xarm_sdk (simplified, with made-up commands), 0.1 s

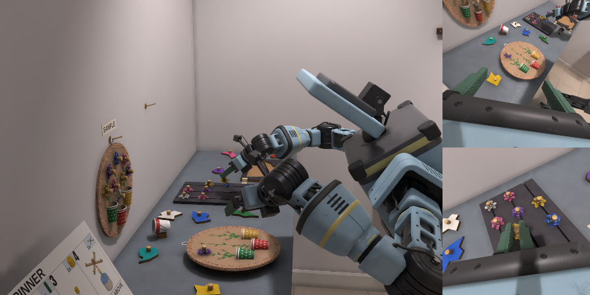R 649 -410 879, 74 -21 -64, -27 -96 1, 13. L 465 341 1049, 40 -71 -58, -86 -50 1, 110. Base. Camera 352 1472 1506, 16 -95 -26, -99 -16 -1
right.set_servo_cartesian([649.0, -409.8, 879.1, 179.4, -50.0, -15.4])
right.set_gripper_position(100)
left.set_servo_cartesian([464.9, 341.0, 1049.0, 179.1, -54.4, -59.2])
left.set_gripper_position(850)
base.move(0.0, 0.0, 0.0)

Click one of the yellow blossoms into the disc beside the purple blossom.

right.set_servo_cartesian([643.3, -356.8, 891.8, 179.8, -49.8, -11.0])
right.set_gripper_position(98)
left.set_servo_cartesian([465.1, 341.2, 1048.8, 179.2, -54.4, -59.2])
base.move(0.0, 0.2, 0.0)
